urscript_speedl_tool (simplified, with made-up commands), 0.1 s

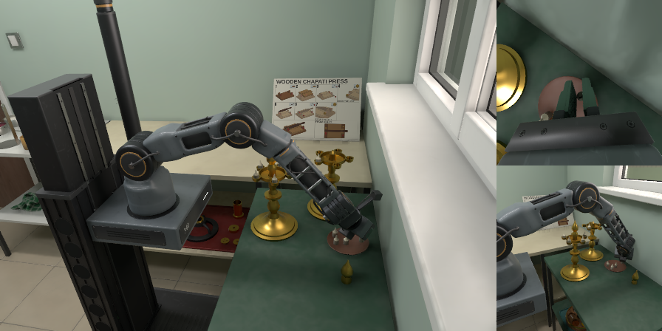R 307 702 854, 54 76 36, 55 0 -83, 14. Base. Camera 757, -3 47 88, 100 6 0

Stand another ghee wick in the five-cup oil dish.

speedl(in_tool([0.117, -0.110, -0.148, 0.06, 0.00, -0.06]), a=5)
rq_move(228)
set_base([0.000, 0.000, 0.00])
